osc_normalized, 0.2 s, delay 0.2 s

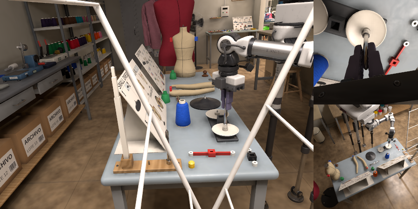R 572 85 129, 0 0 -100, -23 97 0, 9. Base. Camera 998 752 467, -22 -90 -38, -96 27 -8

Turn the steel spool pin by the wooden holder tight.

[-0.001, -0.003, -0.001, 0.001, -0.001, -0.206, 0.56, 0.000, 0.000, 0.000]
